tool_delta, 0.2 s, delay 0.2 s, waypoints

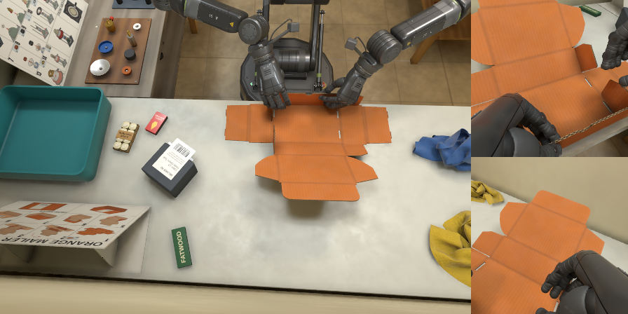R 117 830 528, 39 92 -7, 5 -10 -99, 20, tips 15 30 125, 21 64 126, 4 64 125, -12 64 122, -28 67 109. L 248 886 566, -53 80 28, 15 -24 96, 0, tips 16 -39 124, 21 -51 125, 5 -52 125, -12 -52 121, -27 -50 109. Base. Camera 1709, -4 93 38, 100 4 0

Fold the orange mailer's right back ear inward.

R528453521510516506499t500500500i500500500m500500501r500501500l500500500 L497499502498500499500t506461478i497520490m500507497r501505497l500500500 B500500500
